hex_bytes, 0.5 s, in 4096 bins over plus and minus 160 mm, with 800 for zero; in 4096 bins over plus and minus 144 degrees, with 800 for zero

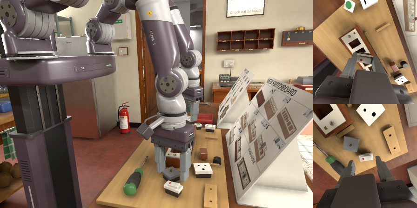R 31 285 447, -1 100 0, 83 1 -56, 58. L 123 243 759, -1 100 6, 54 6 -84, 43. Base. Camera 363, -1 24 97, 100 3 0

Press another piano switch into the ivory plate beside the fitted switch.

80080080080080080063079D7208D88088055F0A6D800800800
